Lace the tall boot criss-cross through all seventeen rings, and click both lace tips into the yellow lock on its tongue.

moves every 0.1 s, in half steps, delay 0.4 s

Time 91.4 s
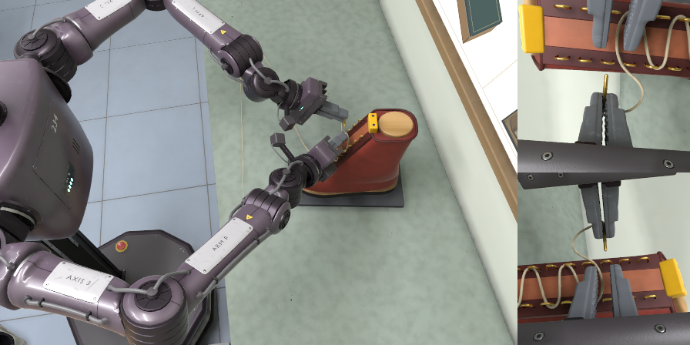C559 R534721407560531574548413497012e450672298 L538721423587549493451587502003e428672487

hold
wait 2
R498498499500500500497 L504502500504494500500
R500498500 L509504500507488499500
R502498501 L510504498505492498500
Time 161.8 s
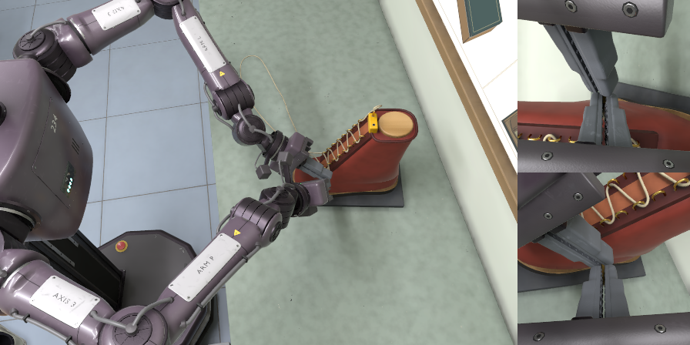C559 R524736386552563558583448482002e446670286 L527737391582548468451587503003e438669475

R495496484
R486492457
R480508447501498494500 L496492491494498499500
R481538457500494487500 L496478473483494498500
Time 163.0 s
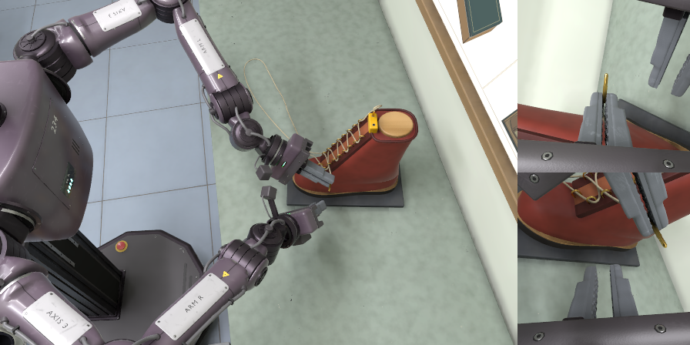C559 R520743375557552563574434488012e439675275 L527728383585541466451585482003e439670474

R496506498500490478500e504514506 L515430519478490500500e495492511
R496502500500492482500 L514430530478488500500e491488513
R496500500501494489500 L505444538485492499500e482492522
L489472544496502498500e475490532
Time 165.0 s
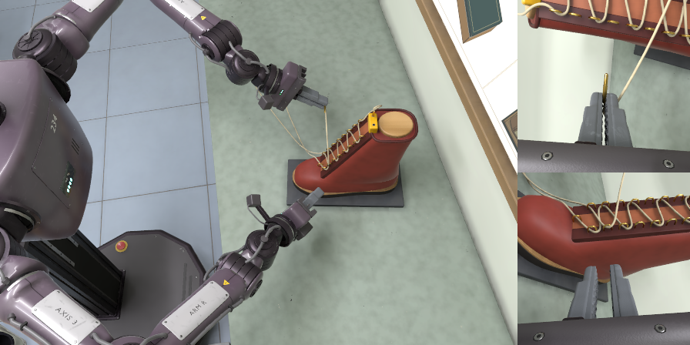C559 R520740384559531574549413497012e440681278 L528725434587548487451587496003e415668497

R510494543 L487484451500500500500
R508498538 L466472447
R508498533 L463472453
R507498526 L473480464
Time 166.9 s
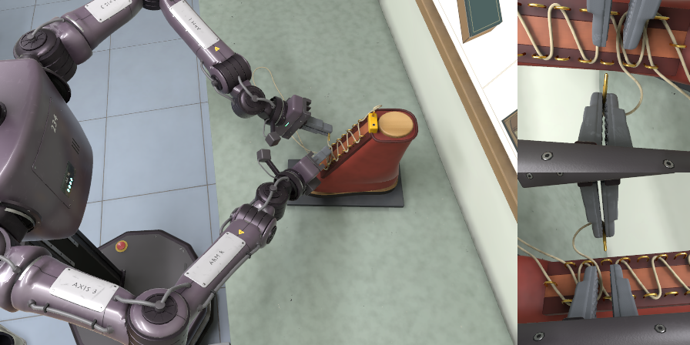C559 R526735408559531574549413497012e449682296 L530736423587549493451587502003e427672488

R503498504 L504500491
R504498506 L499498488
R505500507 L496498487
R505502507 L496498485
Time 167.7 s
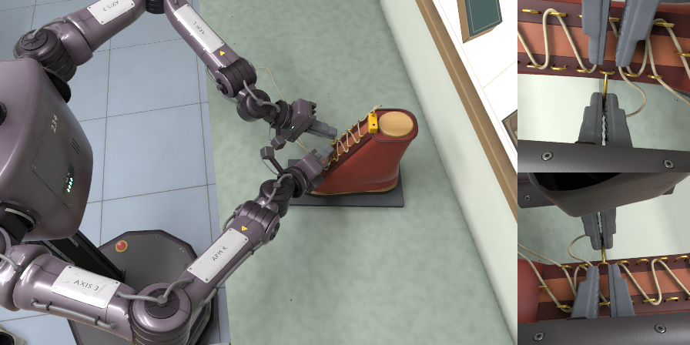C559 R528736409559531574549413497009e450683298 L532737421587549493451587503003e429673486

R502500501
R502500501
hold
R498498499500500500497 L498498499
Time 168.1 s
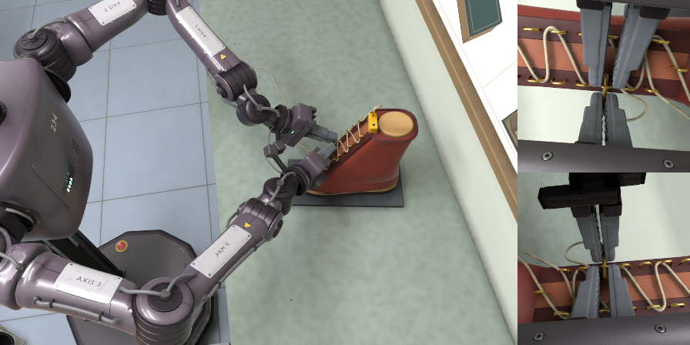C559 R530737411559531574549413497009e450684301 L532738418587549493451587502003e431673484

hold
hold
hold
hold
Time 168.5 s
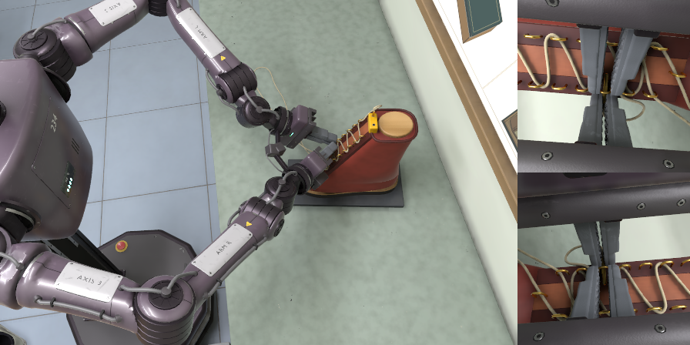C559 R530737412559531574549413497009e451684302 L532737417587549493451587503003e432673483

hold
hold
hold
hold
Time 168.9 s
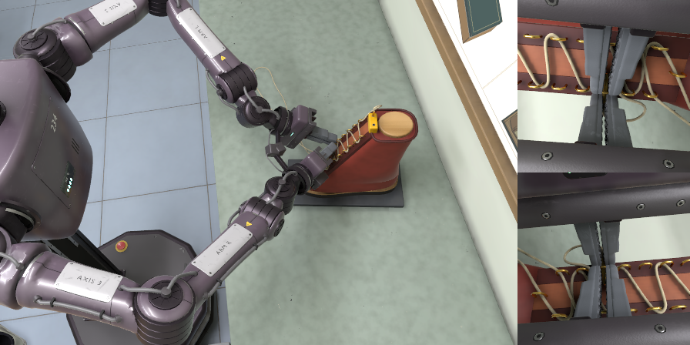C559 R530737412559531574549413497003e451684302 L532737417587549493451587502003e432673483

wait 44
L496498498500500500510
L496498498500500500506
hold
hold
hold
L498498499
L494494499
L484490501
R498498495 L475486501
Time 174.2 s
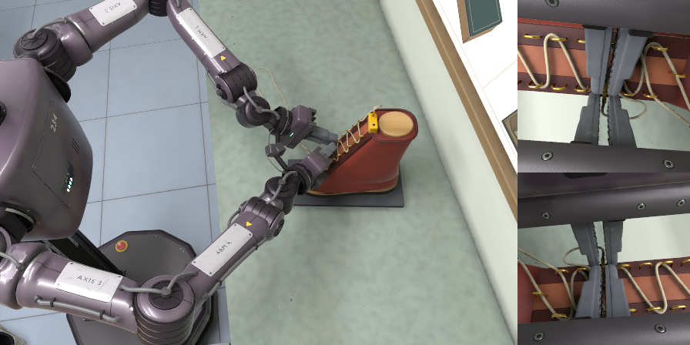C559 R530737412559531574549413497003e451684302 L532737417587549493451587503007e432673483

R496498489 L473484500
R496498482496506500500 L478486500500500500509
R494496481488520501500e503482499 L489492499
R493494483484530501500e505478507 L496496498500502500500
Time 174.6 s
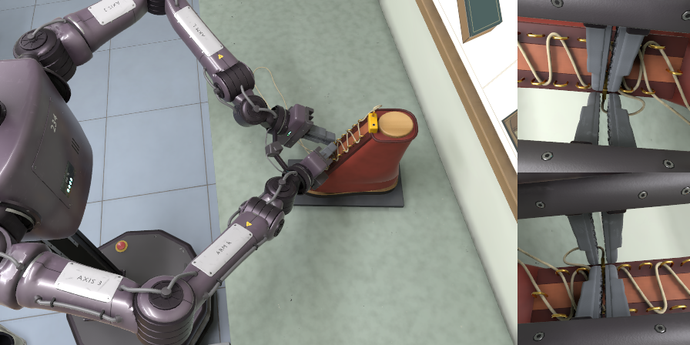C559 R530737412559531574549413497003e451684302 L530736417587549493451587503007e431673484

R491494487484532501500e506484514 L498498499498504499500
R490492488486528502500 L497498501498504499500
R490492488488522501500 L496498500497506501500
R491494487491512500500 L495498497496508500500
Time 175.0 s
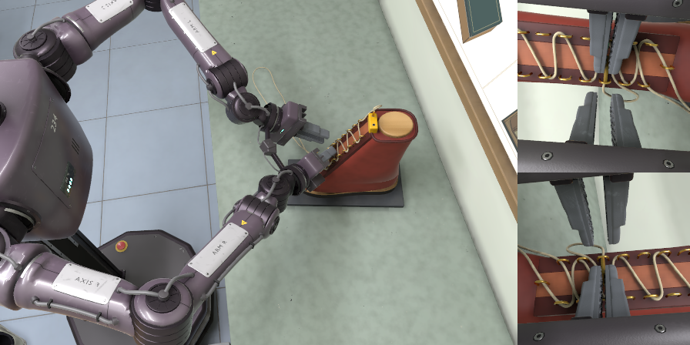C559 R530737409564534569549413498003e450682300 L527734417587549493451587502013e428672487

R492494485 L496496498496508500500
R493492483500502500500 L496496498496510500500
R492492480 L496498496494512499500
R493492483497498492500 L496498494493512501500
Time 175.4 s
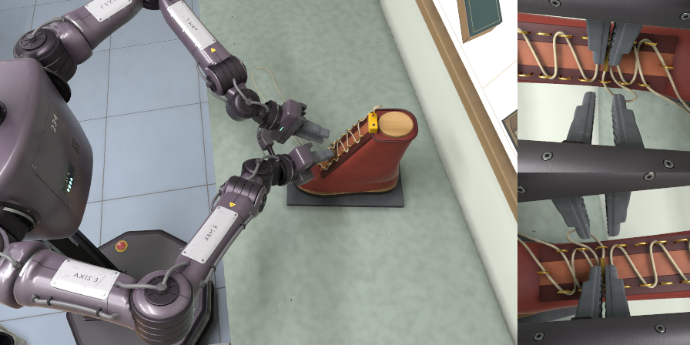C559 R528736406577541549549413497003e451679302 L526734417586549488451587503016e427672488

R494494490490496479500 L497496492493514501500e494496504
R494494495488494470500 L498492486491514500500
R496494496488494467500 L498490481491514500500
R496494496488494467500e505490521 L497490474491514500500
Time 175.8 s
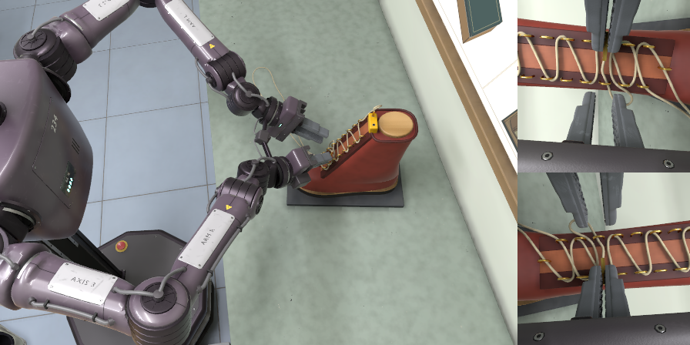C559 R527734402578541547548412497003e451678299 L526734417585548479451587503016e424672491

R494492495488494467500 L497490470493514501500
R495492493488494470500e502506514 L498492468496512500500
R495494493489494472500e501524507 L499494466
R496496494493496479500e501524507 L498498472498502499500
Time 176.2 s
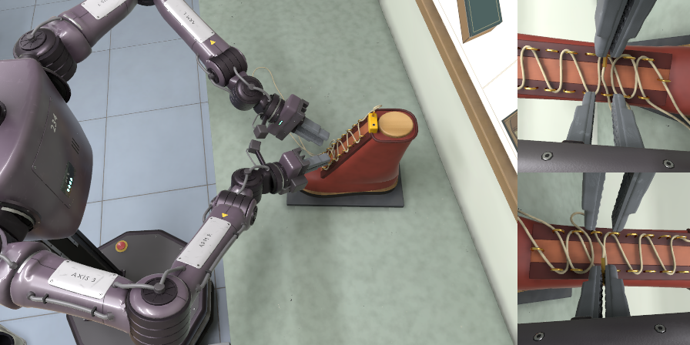C559 R526733401583528548527404508003e451676300 L526733414582547467451587502016e422672492

L498498486
R496498500499500497500
R496498500
hold
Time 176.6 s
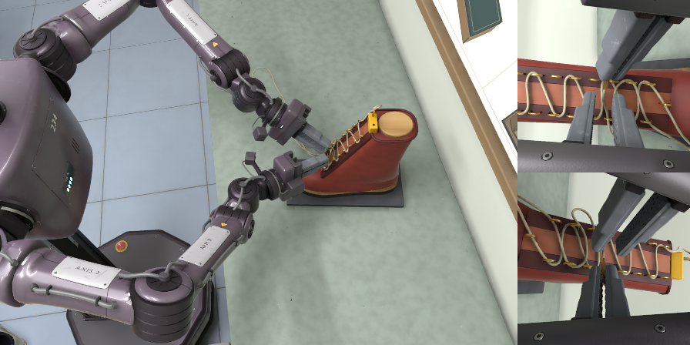C559 R525732400586513550505402518003e452676302 L526731407580546460451587503016e424672490

hold
L504502493500500500496
L508504488
L508504488
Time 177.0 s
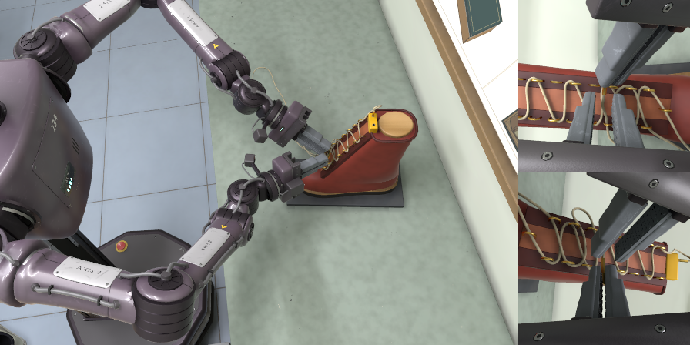C559 R525732400586512550503402518003e452678303 L526731406580545460451587502016e425672490

L506502492
L502500496
hold
R498498499 L498498499500500500488
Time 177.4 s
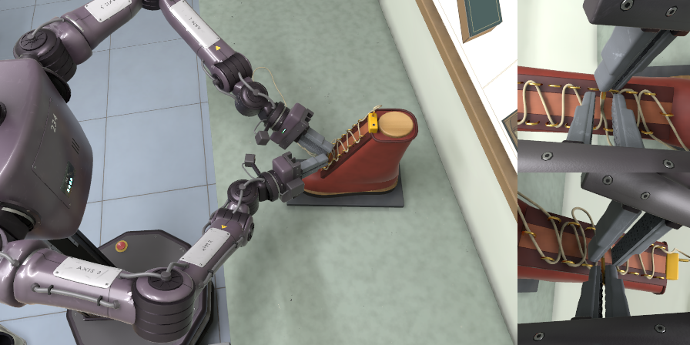C559 R525732400586512550503402518003e452678303 L528732405579545460451587502016e426672489

hold
hold
hold
hold
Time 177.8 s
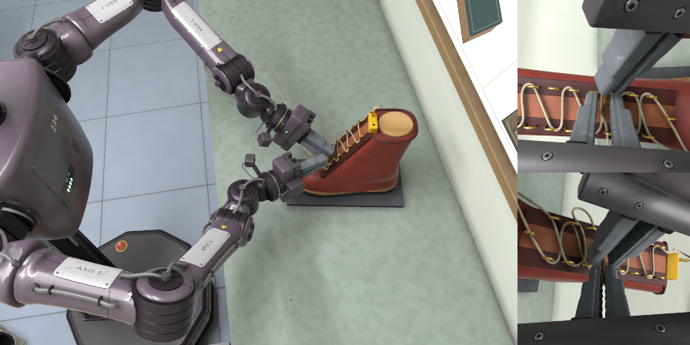C559 R525732400586512550503402518003e452678303 L528733404580545460451587502012e427673488

hold
hold
R496498498500500500509
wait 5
R496496487502500501500 L497498501500496500500
R488494467504498504500e486512457 L496498504502488501500
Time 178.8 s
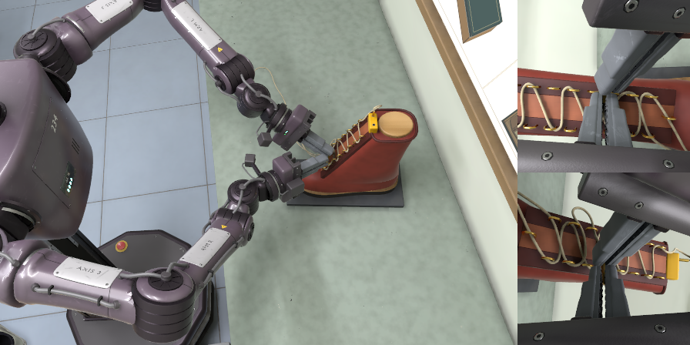C559 R525732400586512550503402518003e452678303 L528733404579545460451587502003e427673488

R486494457508494511500e480508441 L493496505505480503500
R495496462511490519500e480496445 L492494507507474504500
R502496474513488522500 L494492513507468504500
R504498484514488525500 L495494515510466503500e530494472
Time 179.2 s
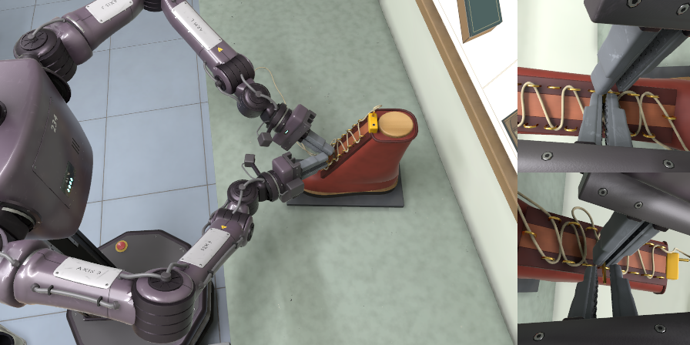C559 R525732399586512550503402518012e451677302 L529733405580545460451587502003e427673488

R506500487514486525500 L495496515510466503500e533496465
R506502487514486525500 L497496514509464504500
R506502487514488525500 L501498512509464504500
R506500487512488524500 L504498511508466502500
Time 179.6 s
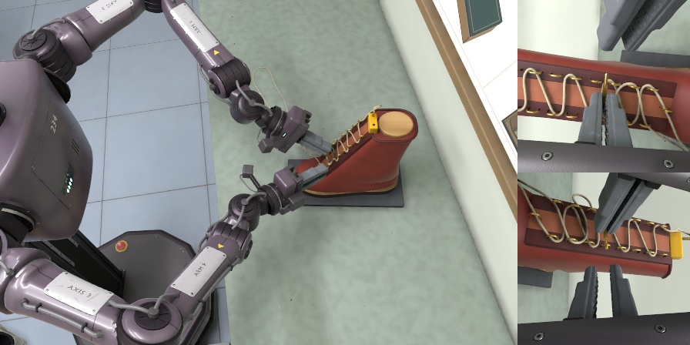C559 R524731392581518556515402511012e447677290 L527732407585549478449586495003e429672486

R506500487512488521500 L502500510507468504500
R504500491511490519500 L500500509507474504500
R503498495508492515500 L500498504505482503500
R500498496504496509500
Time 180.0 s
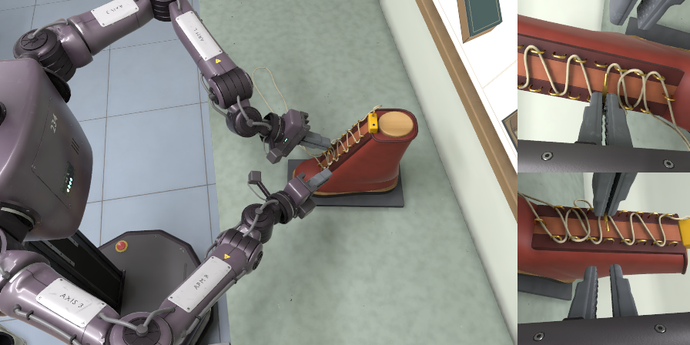C559 R526732389570526566533406502012e445676285 L527731410586551504449585488003e436673477

R498498499503498504500
L495500502
hold
hold
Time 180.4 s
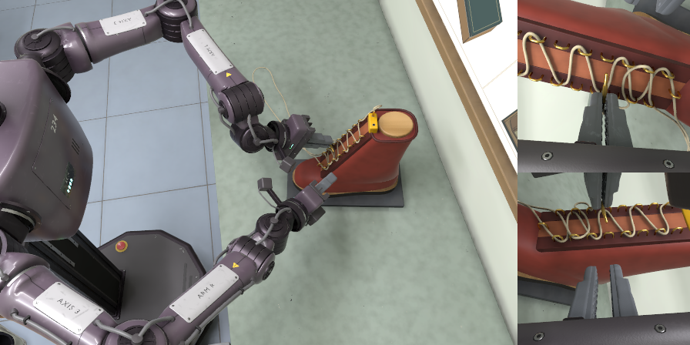C559 R527732387560531574547412498012e444675282 L528731412582552523451585482003e442680467

hold
hold
hold
hold
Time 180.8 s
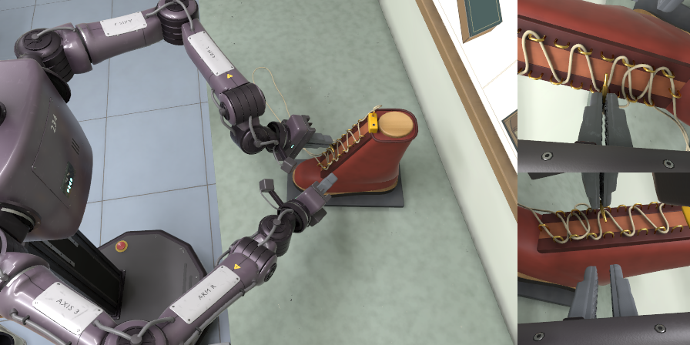C559 R527732387559531575549413497012e443676282 L528731412582553524451585482003e442680467

R496498503
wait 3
R497498501500500500497 L505502498
R498498504 L513504497
R501498507 L513504493
R501496512 L509502491
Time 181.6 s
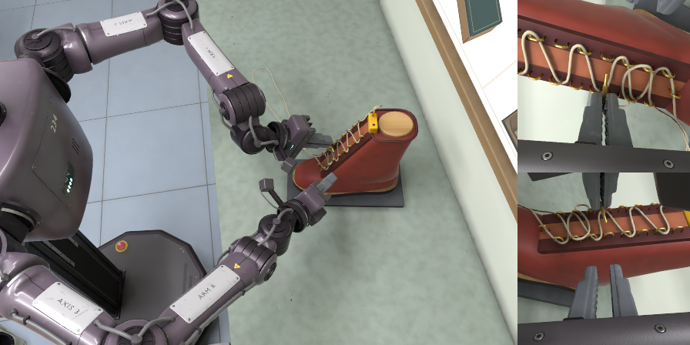C559 R527732387559531574549413497012e444676282 L528731412582553524450585482003e442680467

R499496515 L505500489496504498500
R500496518 L504498488495510497500
R503494521 L504498488496518496500
R504494524 L504496488498524495500
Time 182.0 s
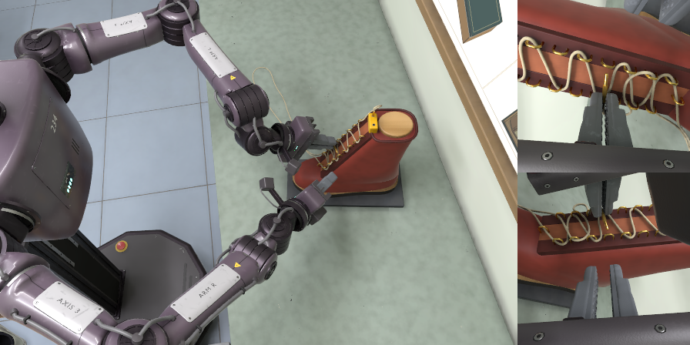C559 R528732388559531574549413497012e444676283 L531732411582553524450585482003e443680465

R503494526e513498527 L504496488503528495500e487464525
R504496527 L504496488506530496500e489466521
R508498524 L503496490505530498500e486470520
R508500520 L502498492505528498500
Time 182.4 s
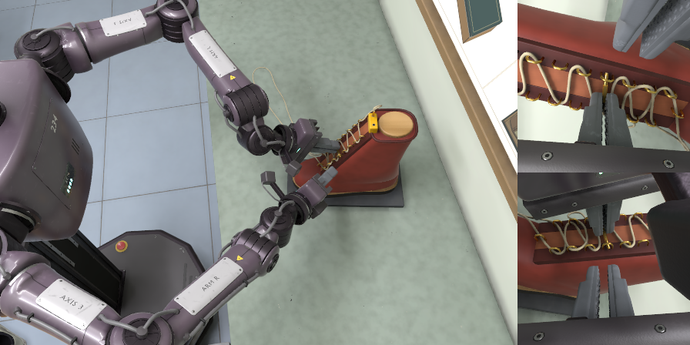C559 R528732392559531575549413497008e445676286 L532733408584551516451586484003e442678468

R506500514 L498498495504518497500
R504502509 L498498499
R504502504
R504502502
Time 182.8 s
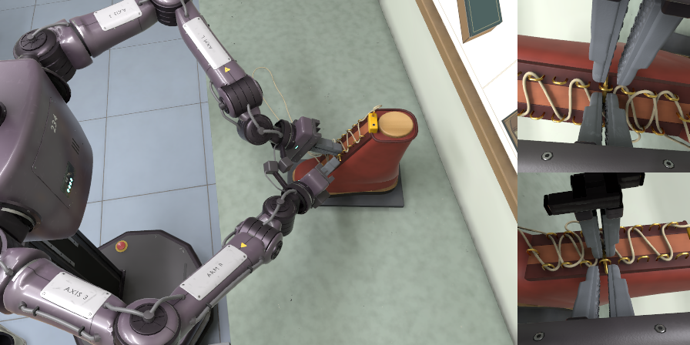C559 R530731397559531574549413497008e448676291 L534732406587549501451587496003e439670474

hold
hold
R498496499500500500492
hold
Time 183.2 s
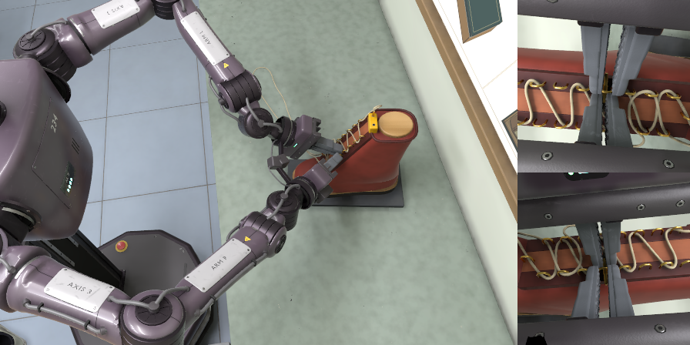C559 R532732400559531575549413497008e449677294 L534732406587548493452588503003e438669475

R498498499
hold
hold
L498496499500500500500
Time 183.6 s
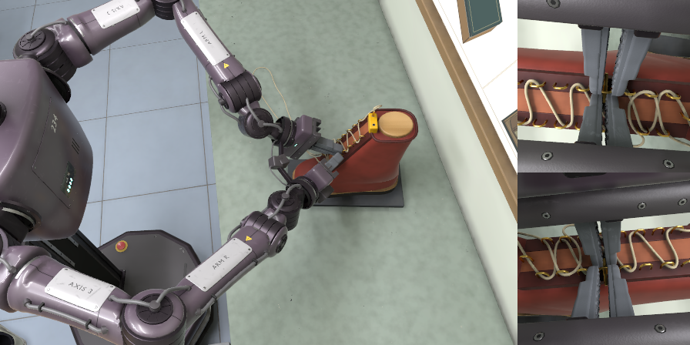C559 R532732401559531575549413497008e449677294 L534732405587548493452588503003e438669475

hold
hold
L498498499500500500510
L498498499500500500506
hold
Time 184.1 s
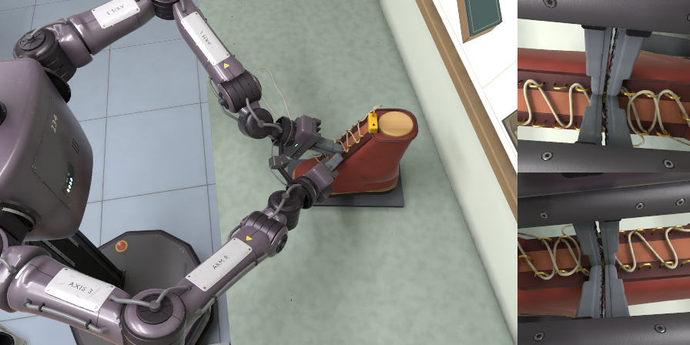C559 R532732401559531575549413497002e449677294 L534732406587548493452587503003e438669475

hold
hold
hold
L496498500
L488494501
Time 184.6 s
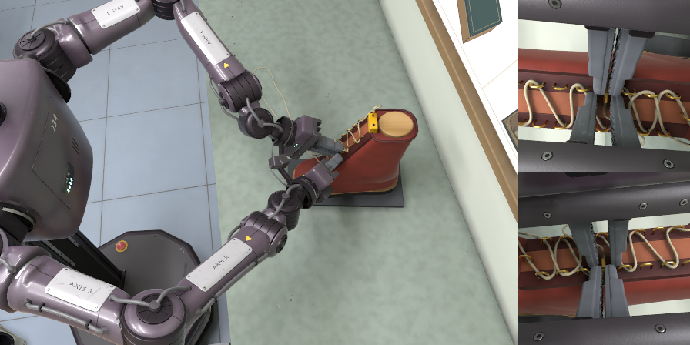C559 R532732401559531575549413497002e449677294 L534732405587549493451587503013e438669475

L479488501
R497496492 L472484502
R496496482 L472482502500500500508
R497498479 L482488500
R496498480
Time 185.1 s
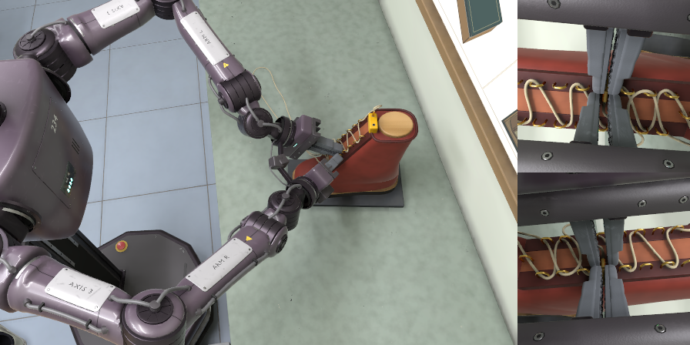C559 R532732401559531575549413497002e449677294 L533732406587549493451587503008e437669476

R497496483 L496500498498502499500
R498494481 L496498498497504501500
R498496481 L497498501497504501500
R496496480 L497496501498506499500
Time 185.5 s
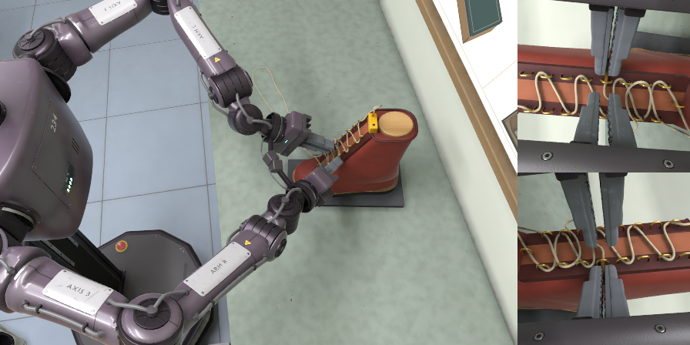C559 R532732398559531574549413497002e448677292 L528729406587549493452587503008e435668478

R497494479 L496498500496508500500
R496492480 L496498498496508500500
R495492484499506511500 L496498498496510500500
R495492488498512521500e502476501 L496496498493512501500
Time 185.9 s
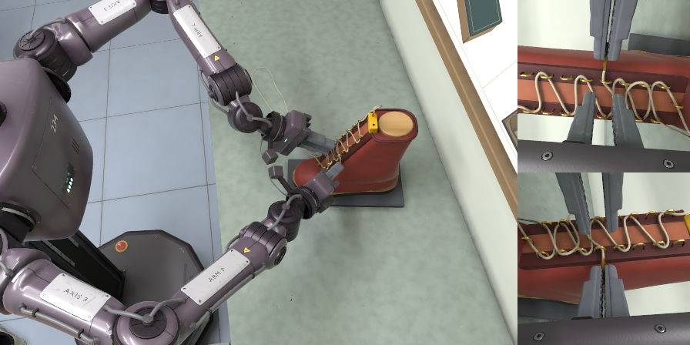C559 R532731394559531575549413497002e447676289 L528729406587549490451587502016e435668480

R494488495498514526500 L497494492493512501500
R492488494499514529500 L498492486493514501500
R493490492499514529500 L500490473494512499500
R494490490497514528500 L504488462494510499500e515498483
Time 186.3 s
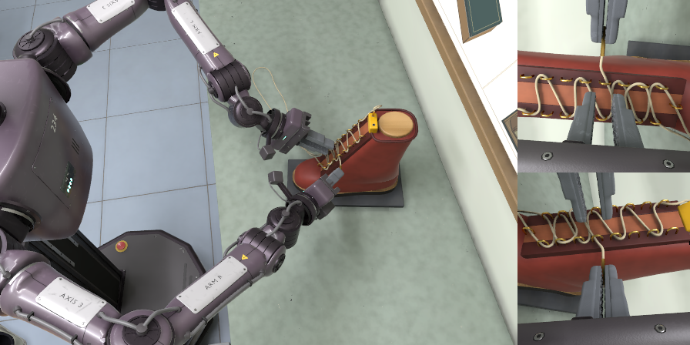C559 R532730389559533573552415496002e445675286 L528729406586548483451587503016e432668482

R495490493497514528500 L504488457496508500500e522492475
R493490492499514529500 L502490461e519498476
R492490494498512526500 L501494467498502499500e518502478
R494490495498510521500 L501496471e518502478
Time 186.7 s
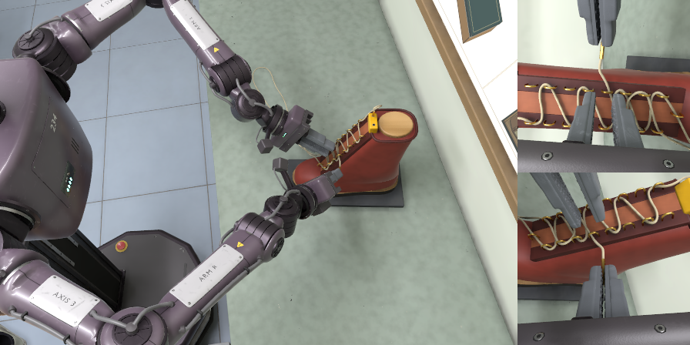C559 R531728388559546567568427491002e445669285 L528728402584548472451587503016e431668484

R497494496500506513500 L500496482e513502484
Le506504492
hold
hold
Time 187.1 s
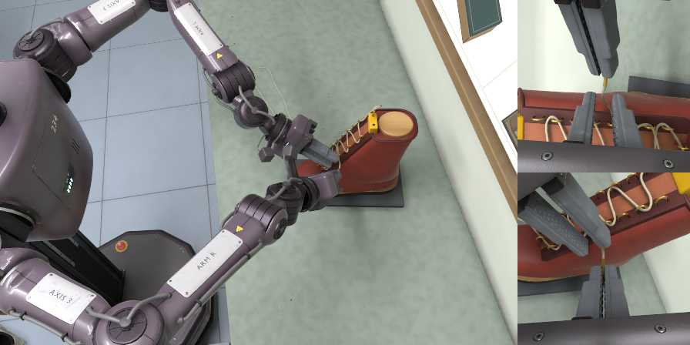C559 R530727386554559560580443484002e446665287 L529726394582547468451587503016e435667479

hold
hold
L504504497500500500496
L512508495502500501500
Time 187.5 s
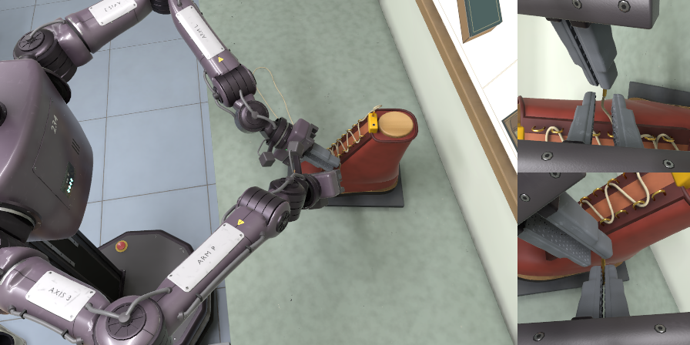C559 R530726386552562558583448481002e446664288 L530726391582547468452587502016e436667478

L512508495
L505504494
R496498500 L501500498
hold
L497498501500500500488
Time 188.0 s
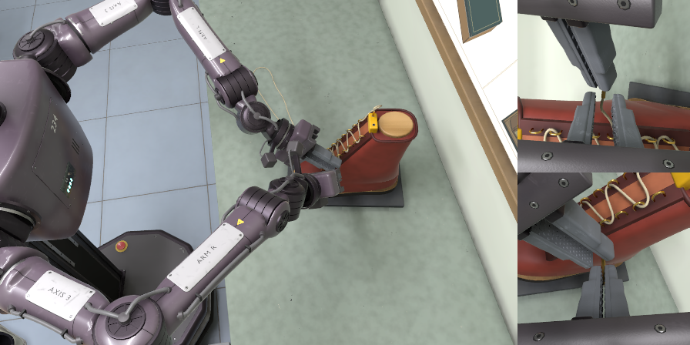C559 R530726386552562558583448481002e446664288 L531727391582547468451587503016e437667477

hold
hold
hold
R498498499499500502510
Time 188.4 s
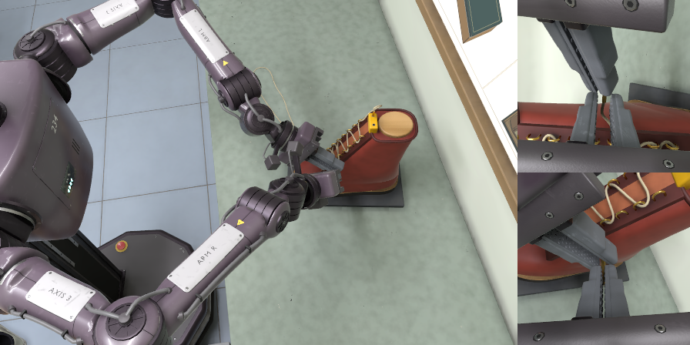C559 R530726386552562558583448481002e446664288 L532728390582547468451587503012e437668476

hold
hold
hold
R496498496
R490494475
